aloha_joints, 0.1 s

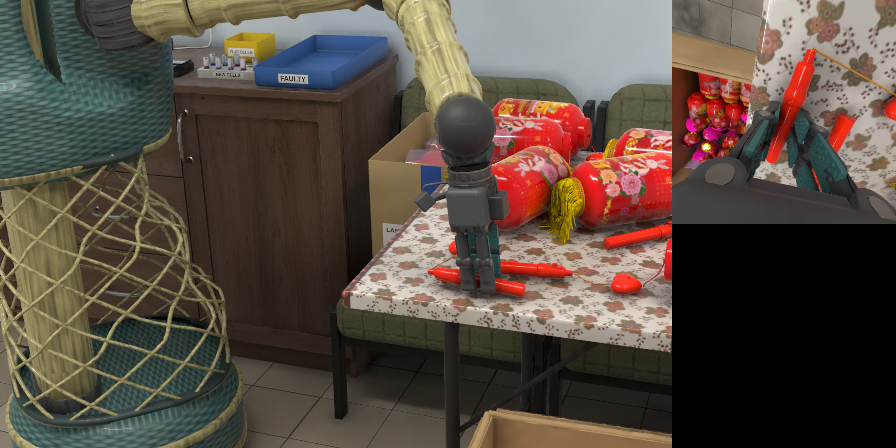R joints 100 32 -75 77 82 -68 -61, 409 -1015 779, 7 -8 -99, 73 69 -1, 21. Torso joints 547. Camera -300 -2278 1450, 33 87 -37, 92 -38 -5
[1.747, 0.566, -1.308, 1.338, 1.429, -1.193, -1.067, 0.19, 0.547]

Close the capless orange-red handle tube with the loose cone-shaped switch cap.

[1.750, 0.561, -1.310, 1.345, 1.427, -1.194, -1.068, 0.00, 0.547]
